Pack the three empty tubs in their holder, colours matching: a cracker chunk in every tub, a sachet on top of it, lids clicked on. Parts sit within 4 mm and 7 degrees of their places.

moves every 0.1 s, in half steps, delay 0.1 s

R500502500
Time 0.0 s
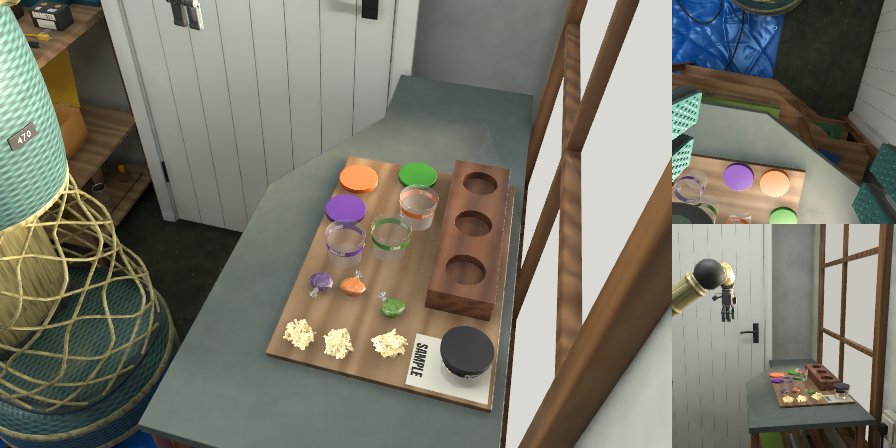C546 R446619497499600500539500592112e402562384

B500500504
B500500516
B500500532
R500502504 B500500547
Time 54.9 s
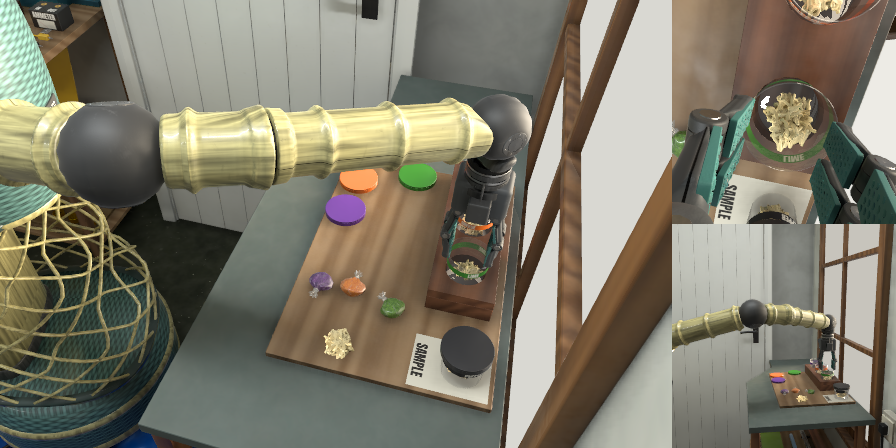C546 R556675412500600499595500469054e441601373

R504486506
R502494505
R501498503
hold
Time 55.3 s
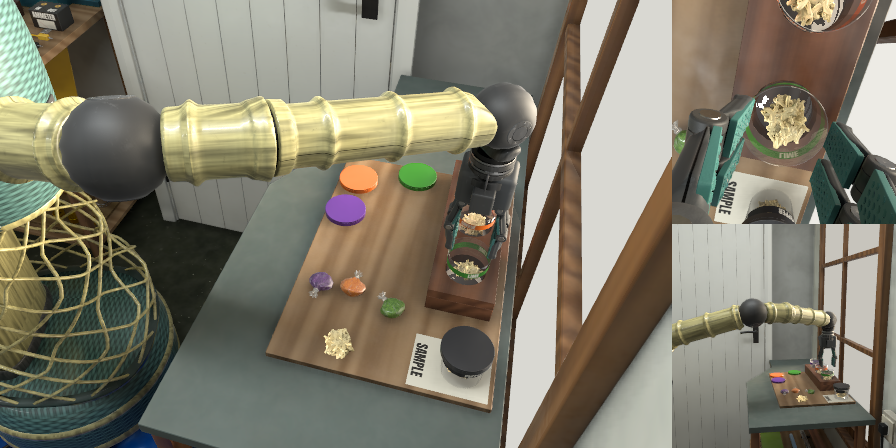C546 R556672413500600499595500469054e442600376

hold
hold
R496502494 B500499501
R495500490 B500499503
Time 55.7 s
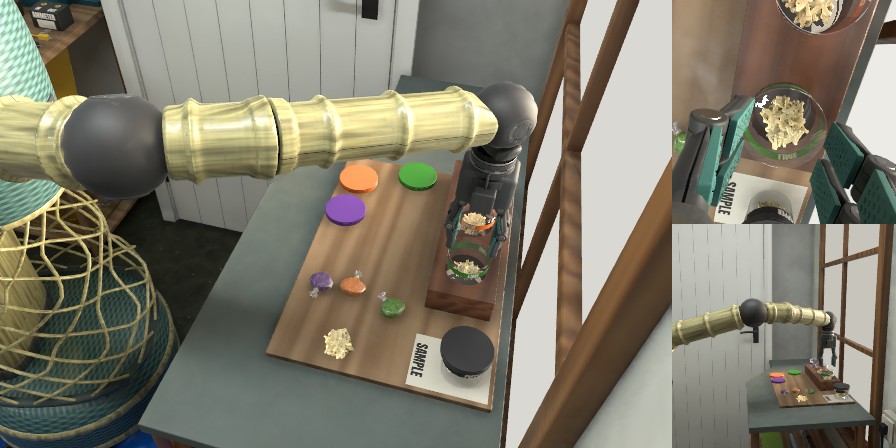C546 R557672413500600499595500469054e442600376

R494500487 B500499506
R493500485503502499500 B500499509
R492500482 B500499511
R490500475500502500500 B499499513
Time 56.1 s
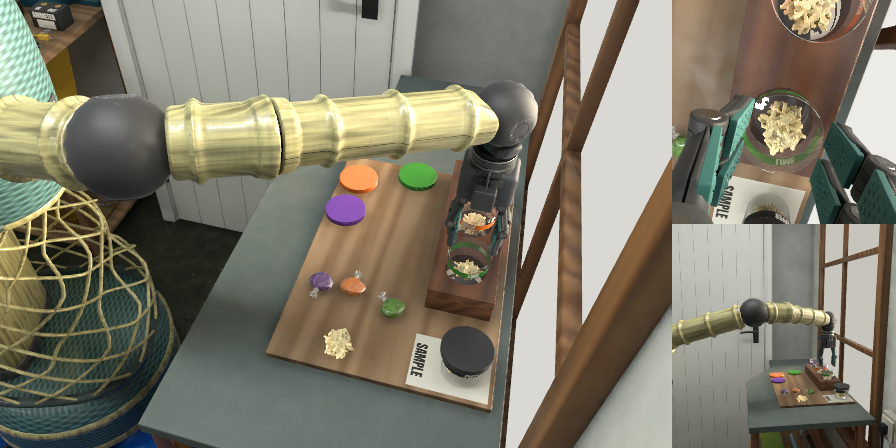C546 R557672415501600500595499470054e443600376

R490502469500504500500 B499499514
R489502462500506500500 B499499515
R486502450500506500500 B500499517
R482500444500506500500 B500499519
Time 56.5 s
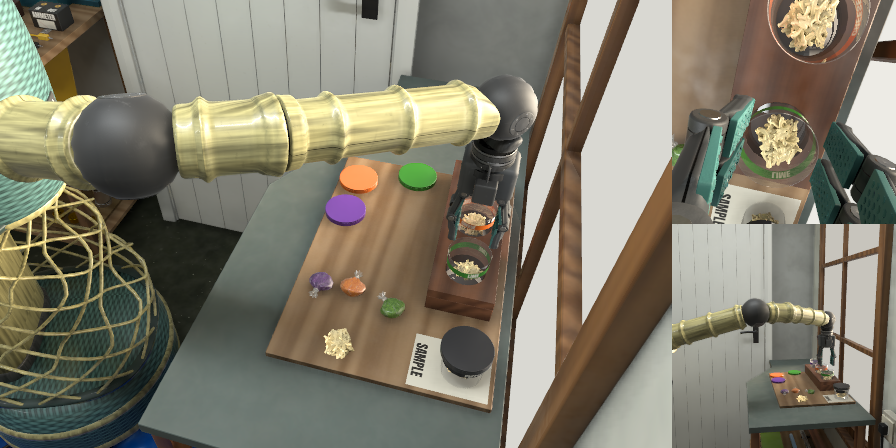C546 R558672419501600500596499471054e445600377

R482500440500508500500 B500499520
R480502437500508500500 B500499521
R478502432499508502500 B500499522
R478502428499508502500 B500499523
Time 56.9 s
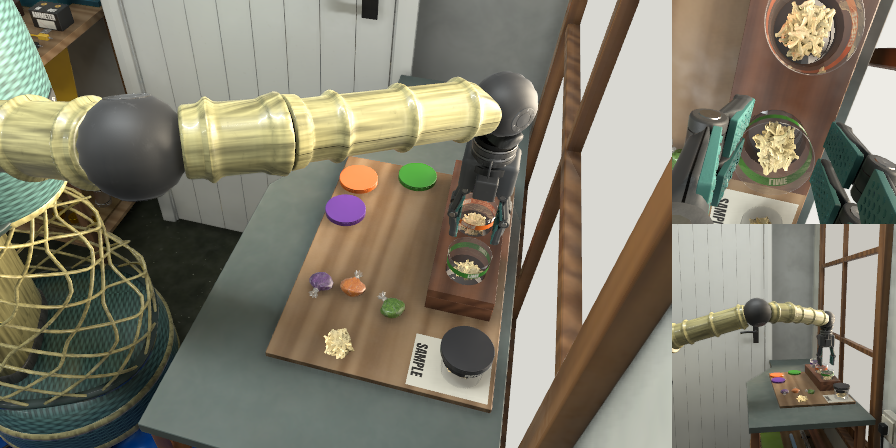C546 R559672420501600500596499472054e447599376

R476500425500508500500 B500499523
R475500423500508500500 B500499524
R476502421500510500500 B500499524
R478502420500510500500 B500499524
